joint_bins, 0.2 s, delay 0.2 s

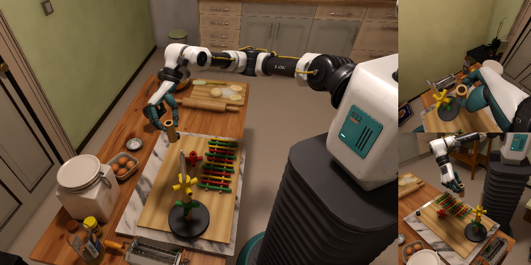R joints 18 69 115 90 -71 37, 458 -328 1170, -8 56 -82, 100 4 -7, 22, tips 15 26 124, 24 63 126, 7 62 125, -10 43 56, -22 42 51. Torso joints 432. Base. Camera 573 282 1712, -24 -69 -69, -93 36 -3

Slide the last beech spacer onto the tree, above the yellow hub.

152 95 143 107 93 150 19 128 128 128 128 128 128 128 128 128 128 128 128 128 128 128 128 128 128 128
